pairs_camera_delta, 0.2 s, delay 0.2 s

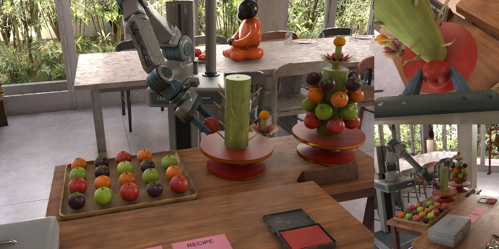R 74 3 1186, 72 66 21, -29 57 -77, 53. Base. Camera 590, -2 -93 -37

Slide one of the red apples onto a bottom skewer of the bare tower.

position x=+20 y=+18 z=+6 rotation rx=+0.1 ry=-0.1 rz=+0.0 grip=-4 | base forward=+0 left=+0 turn_left=+0.0
